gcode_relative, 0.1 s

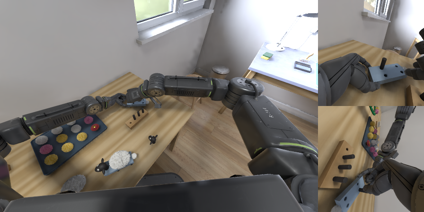R 499 96 92, 54 15 -83, -24 97 2, 12, tips 12 22 105, 13 55 105, 5 37 62, -8 34 56, -18 32 50. L 547 146 24, 0 -74 -67, -100 0 0, 25, tips 12 -13 104, 13 -65 105, 5 -37 53, -9 -36 47, -18 -35 43. Base. Camera 127 -5 517, 61 -5 -79, -8 -100 0

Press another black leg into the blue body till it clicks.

T1 G91 G1 X-14.9 Y0.5 Z-0.5 A-0.3 B0.0 C-0.1 S12.0
T2 G91 G1 X0.0 Y0.0 Z0.0 A0.0 B0.0 C0.0 S10.4
